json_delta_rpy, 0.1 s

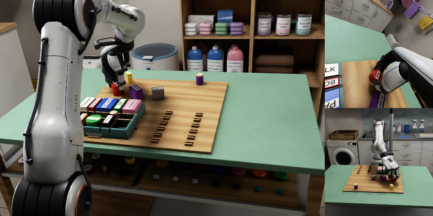R 736 150 52, 1 -1 -100, 69 73 0, 38, tips 21 35 177, 34 93 179, 9 94 178, -14 57 94, -30 55 85. Base. Camera -332 -343 559, 84 26 -47, 25 -97 -8

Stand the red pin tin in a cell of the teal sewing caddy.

{"arm": {"position": {"x": 0.0, "y": 0.0, "z": 2.0}, "grip": 0.26, "middle": {"middle_x": 0.0, "middle_y": -1.7, "middle_z": 0.0}}}
